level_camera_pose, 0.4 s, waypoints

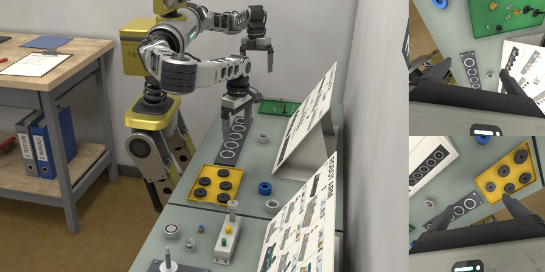R 96 663 1246, 1 100 0, -60 0 -80, 110. L 199 618 1665, 5 98 -17, 78 -14 -61, 110. Base. Camera 821, -1 48 87, 100 1 0
R524666562501600500440500420110 L550655666505598483578486439110 B500500500

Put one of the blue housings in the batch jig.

L548661669501600495576496435110
